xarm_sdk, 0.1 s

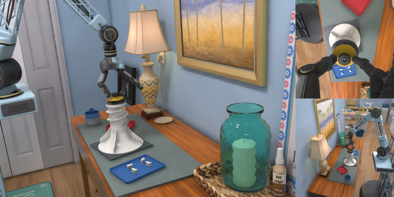R 527 -223 1058, 0 1 -100, 98 -21 0, 41, tips 0 -33 176, 30 124 157, 0 31 178, -30 124 157. Camera -22 -1596 1414, 45 85 -26, 87 -49 -8
arm.set_servo_cartesian([526.7, -223.0, 1057.6, -179.9, -0.3, 78.2])
arm.set_gripper_position(227)
arm.move_thumb(0.0, -33.1, 175.6)
arm.move_index(30.3, 124.3, 157.0)
arm.move_middle(0.0, 30.9, 178.1)
arm.move_ring(-30.3, 124.2, 157.2)

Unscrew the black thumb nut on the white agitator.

arm.set_servo_cartesian([526.4, -222.3, 1057.7, -180.0, 0.1, 54.9])
arm.set_gripper_position(226)
arm.move_thumb(0.0, -33.2, 175.5)
arm.move_index(30.3, 123.7, 157.6)
arm.move_middle(0.0, 31.2, 178.1)
arm.move_ring(-30.3, 123.6, 157.6)
